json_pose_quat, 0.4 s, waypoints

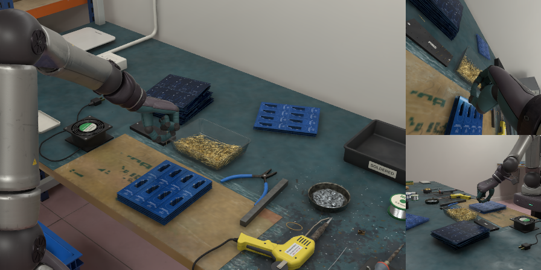R 553 115 68, 0 -35 -94, 99 -12 5, 0, tips 17 41 107, 19 51 109, 7 45 63, -10 43 55, -22 42 51. Base. Camera -263 -746 821, 63 57 -53, 67 -74 -1
{"arm": {"position": [0.553, 0.115, 0.068], "rotation": [0.133, 0.738, 0.651, -0.116], "gripper": 0.000, "thumb": [0.017, 0.041, 0.107], "index": [0.019, 0.051, 0.109], "middle": [0.007, 0.045, 0.063], "ring": [-0.010, 0.043, 0.055], "little": [-0.022, 0.042, 0.051]}, "base": [0.000, 0.000, 0.000]}

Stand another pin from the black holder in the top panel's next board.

{"arm": {"position": [0.532, 0.072, 0.045], "rotation": [0.128, 0.735, 0.656, -0.119], "thumb": [0.022, 0.062, 0.090], "index": [0.025, 0.030, 0.091], "middle": [0.007, 0.045, 0.062], "ring": [-0.011, 0.043, 0.055], "little": [-0.022, 0.041, 0.051]}}
